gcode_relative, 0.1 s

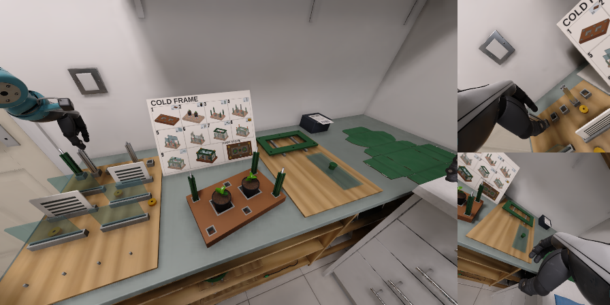R 425 -427 1051, 0 0 -100, 100 6 0, 46, tips 15 16 124, 24 77 125, 6 77 125. L 541 487 1018, 2 1 -100, -89 -46 -2, 12, tips 15 -27 124, 15 -66 125, 7 -43 74. Base. Head 6 37. Camera 199 9 1272, 79 8 -61, 10 -99 0

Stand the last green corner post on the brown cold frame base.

T2 G91 G1 X3.1 Y21.9 Z0.1 A-0.3 B0.1 C-0.7 S12.2
